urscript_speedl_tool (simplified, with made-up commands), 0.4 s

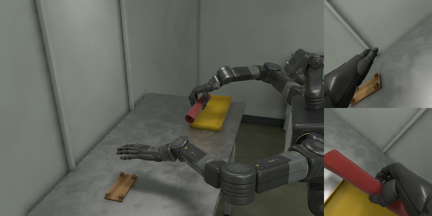R 158 701 1496, -17 98 6, -92 -18 34, 39, tips 16 14 125, 21 68 126, 4 67 126, -13 66 122, -28 61 109. L -115 747 1042, -44 88 16, 82 47 -31, 30, tips 55 -104 75, 26 -143 96, 4 -154 102, -18 -144 98, -39 -120 88. Base. Camera 793, -2 43 90, 100 4 0

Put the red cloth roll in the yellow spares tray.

right: speedl(in_tool([-0.188, -0.103, -0.019, 0.00, 0.00, 0.00]), a=5)
right: rq_move(190)
right: set_thumb([0.000, 0.000, 0.000])
right: set_index([0.000, 0.000, 0.000])
right: set_middle([0.000, 0.000, 0.000])
right: set_ring([0.000, 0.000, 0.000])
right: set_little([0.000, 0.000, 0.000])
left: speedl(in_tool([0.001, 0.000, 0.000, 0.00, 0.00, 0.00]), a=5)
left: rq_move(176)
left: set_thumb([0.000, 0.000, 0.000])
left: set_index([0.000, 0.000, 0.000])
left: set_middle([0.000, 0.000, 0.000])
left: set_ring([0.000, 0.000, 0.000])
left: set_little([0.000, 0.000, 0.000])
set_base([0.000, 0.000, 0.000])
